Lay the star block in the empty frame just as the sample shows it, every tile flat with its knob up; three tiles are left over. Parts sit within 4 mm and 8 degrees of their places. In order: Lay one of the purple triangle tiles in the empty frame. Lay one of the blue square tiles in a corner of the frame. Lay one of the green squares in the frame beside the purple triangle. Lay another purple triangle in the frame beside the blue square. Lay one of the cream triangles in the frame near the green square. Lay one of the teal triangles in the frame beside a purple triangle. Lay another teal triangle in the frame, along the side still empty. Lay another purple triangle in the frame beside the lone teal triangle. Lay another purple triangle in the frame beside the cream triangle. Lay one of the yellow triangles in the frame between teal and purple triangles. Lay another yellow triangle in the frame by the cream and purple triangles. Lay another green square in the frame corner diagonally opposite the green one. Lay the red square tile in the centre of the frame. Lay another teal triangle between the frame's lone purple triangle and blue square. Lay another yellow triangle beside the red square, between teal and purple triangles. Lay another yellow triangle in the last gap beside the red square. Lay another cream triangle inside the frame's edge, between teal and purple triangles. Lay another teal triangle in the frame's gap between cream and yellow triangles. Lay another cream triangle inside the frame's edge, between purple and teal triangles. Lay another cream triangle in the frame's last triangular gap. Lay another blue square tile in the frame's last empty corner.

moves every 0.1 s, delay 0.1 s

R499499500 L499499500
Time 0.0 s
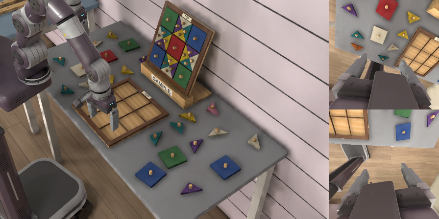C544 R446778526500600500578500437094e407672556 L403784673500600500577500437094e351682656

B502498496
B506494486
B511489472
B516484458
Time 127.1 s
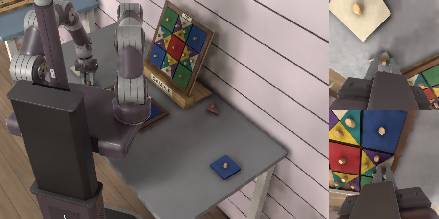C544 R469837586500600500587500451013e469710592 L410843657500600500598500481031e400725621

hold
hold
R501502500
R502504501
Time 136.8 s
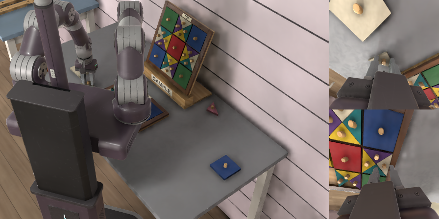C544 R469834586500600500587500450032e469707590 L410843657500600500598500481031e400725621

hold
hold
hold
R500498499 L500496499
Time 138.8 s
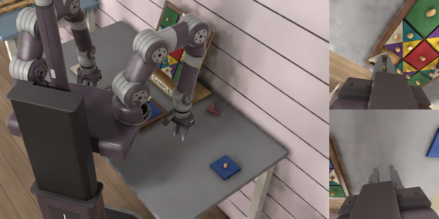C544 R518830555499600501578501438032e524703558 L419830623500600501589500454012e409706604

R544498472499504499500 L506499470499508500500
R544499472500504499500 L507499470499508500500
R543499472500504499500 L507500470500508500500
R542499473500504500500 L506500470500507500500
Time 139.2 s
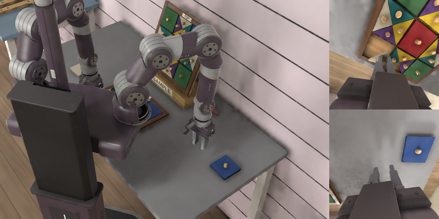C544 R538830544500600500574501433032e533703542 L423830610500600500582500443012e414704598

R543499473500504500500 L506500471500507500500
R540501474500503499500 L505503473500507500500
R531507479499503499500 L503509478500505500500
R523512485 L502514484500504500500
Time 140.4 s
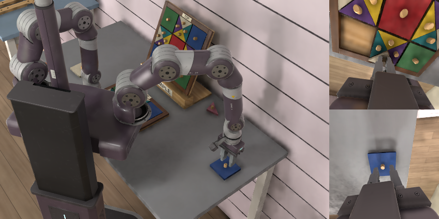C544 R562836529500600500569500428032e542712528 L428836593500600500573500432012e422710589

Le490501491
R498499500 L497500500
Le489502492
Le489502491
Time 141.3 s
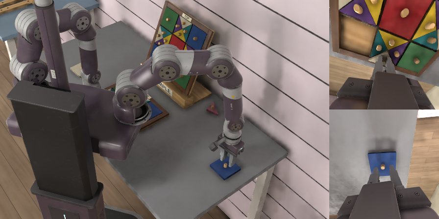C544 R562836529500600500569500428032e542712528 L427837593500600500573500432012e421710588

R496506502 L501503499500499500500
R496509501 L500505499
R497510501 L500506500e505505503
R498510500 L500506500e507506505
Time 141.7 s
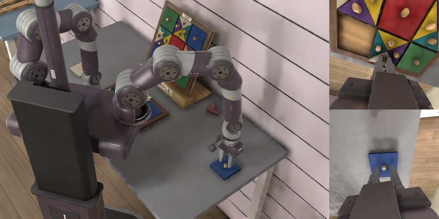C544 R561839529500600500569500428032e542714529 L428838593500600500574500433012e422711588

R499509500 L499506499e507506505
R499506500 L499505499e504505504
R499503500 Le503503502
L498501500
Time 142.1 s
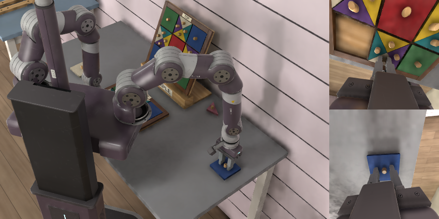C544 R561843529500600500569500428032e544718529 L428841593500600500574500433012e424714590

hold
hold
hold
L499500500
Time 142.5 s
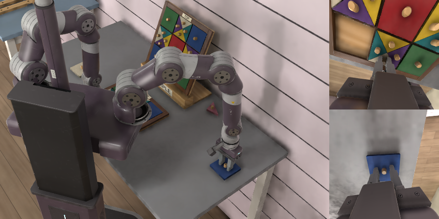C544 R561844529500600500569500428032e544718529 L428841593500600500574500433012e424714590

hold
hold
hold
hold
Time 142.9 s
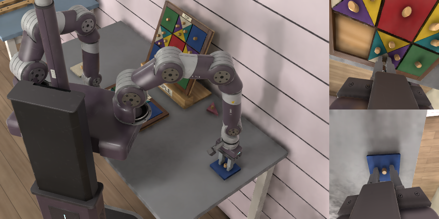C544 R561843529500600500569500428032e544718529 L428841593500600500574500433012e424714590

hold
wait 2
R499499500500500500468 L499500500500500500519
hold
hold
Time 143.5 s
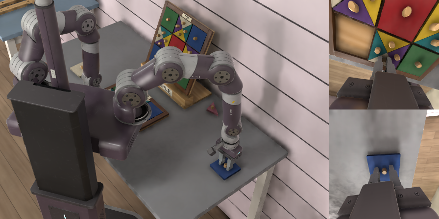C544 R561843529500600500569500428014e544718529 L428841593500600500574500433027e424714590

hold
R499497499 L499497499
R498490499 L499491499
R497481501 L498483499
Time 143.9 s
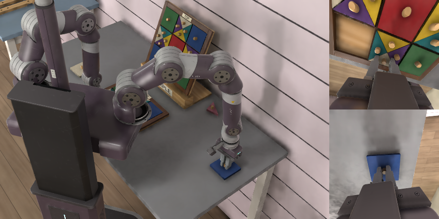C544 R561843529500600500569500428013e544718529 L428840593500600500574500433031e424713590

R492473504 L494475500500498500500
R484471509 L489473501500497500500
R471478516 L481480502500495500500
R460487522 L475489503500492500500
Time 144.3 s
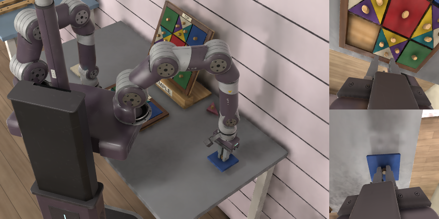C544 R558833531500600500569500428013e540708531 L426831593500600500576500434031e420704588

R454494527 L471496504500491500500
R453499529 L470499505500490500500
R452500529 L469500504500490500500
R452499529 L469500503500490500500
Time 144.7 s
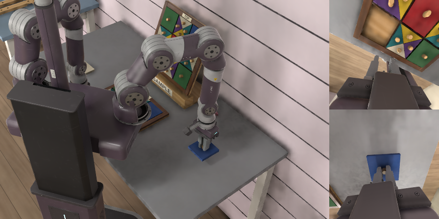C544 R537830544500600499569499428013e533703541 L412828596501600500585500447031e411701592

R451499529 L469500503500490501500
R451500529 L469500503500490501500
R450500529501499501500 L470500504500490500500
R450500529 L470500504500490500500
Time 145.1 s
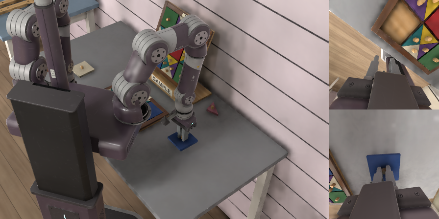C544 R516830556501600499569499428013e523703558 L399828597501600500591499460031e401701598

R450500529 L469500504500490501500
R450500528 L469500504501491501500
R450499528 L470500504501490501500
R450499528 L470499504500490501500
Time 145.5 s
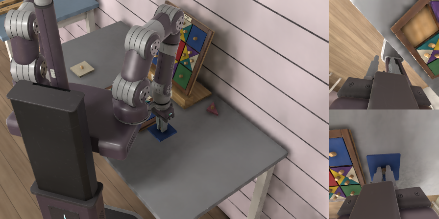C544 R495830568501600499570498428013e503704577 L386828599501600500596499473031e387701601

R450499529 L470499504500490501500
R451499529 L470500504500490501500
R452500528501499502500e472499504 L470500504500490501500e468501511
R452500528 L470500504500490500500
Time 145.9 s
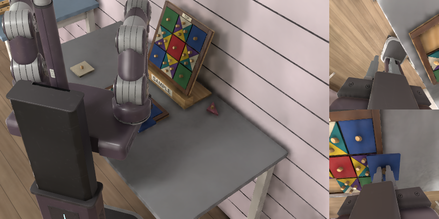C544 R474830580501600499570499429013e476703586 L372828601501600500599499488031e374701601

R451499528 L471500504500490501500
R450499528 L470500504500490501500
R452499528 L470499505501490501500
R453499528 L472499504500491501500
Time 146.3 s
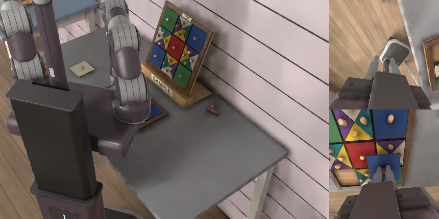C544 R453830593500600500570500429013e457703586 L359829603501600500600499503031e361701602

R453499528e483503498 L475499504500492501500e479501498
R452499528 L479500503500493500500e481501501
R451499528500499500500 L486500502500495500500e488501501
R454501527 L493499501
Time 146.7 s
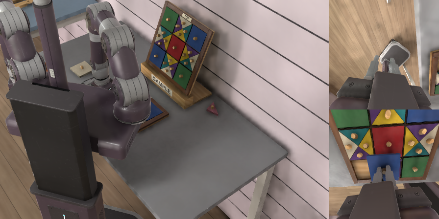C544 R433830605501600500571499429013e444706585 L348829605501600500599499514031e351701601

R463507522 L498499500500499501500
R473512515
R485513508
R494510503501500501500
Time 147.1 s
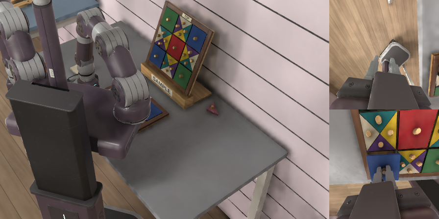C544 R418834613501600499571499430013e435714586 L347829605500600500599500516031e350701601

R499505500
hold
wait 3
L501499499
R502499499 L502498498
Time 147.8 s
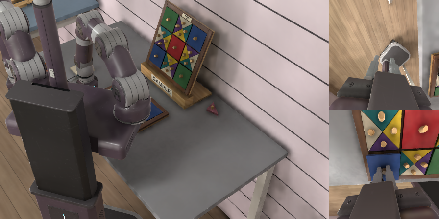C544 R417836614500600500571500430013e434717587 L347829605500600500599500516031e350701601

hold
R501499498
hold
hold
R501501500
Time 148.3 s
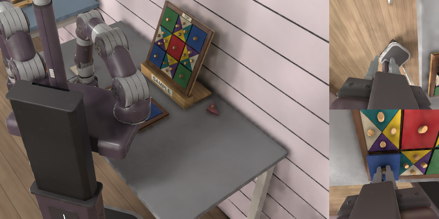C544 R418836614500600500571500430013e434716587 L348828605500600500599500516031e351701601

R502503500
R502505500
R501506499 L501499499
R500506499
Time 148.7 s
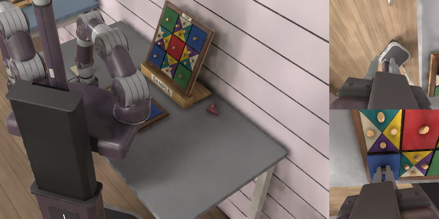C544 R418838614500600500571500430013e434718588 L348828605500600500599500516031e351701601

R501506498
R501505499
R501503499
R500501499
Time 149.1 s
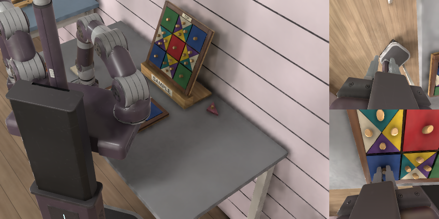C544 R418841614500600500571500430013e434721588 L348828605500600500599500516031e351701601

hold
hold
R501500499500500500519
hold
hold
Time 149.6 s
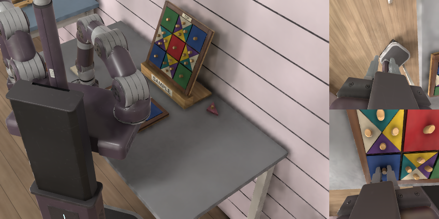C544 R418841614500600500571500430032e434721588 L348828605500600500599500516031e351701601

hold
R500494499
R500486499
R504478497
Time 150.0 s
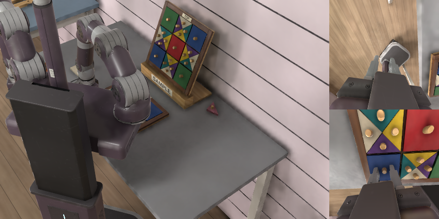C544 R418841614500600500571500430032e434720588 L348828605500600500599500516031e351701601

R510472494
R521474490500499500500
R534481485500498500500
R543490481500497500500
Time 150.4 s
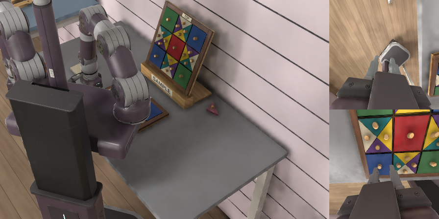C544 R424830611500600500572500430032e438710586 L348828605500600500599500516031e351701601

R547496479
R549499478500498499500
R550500478499497499500
R550500478499497500500
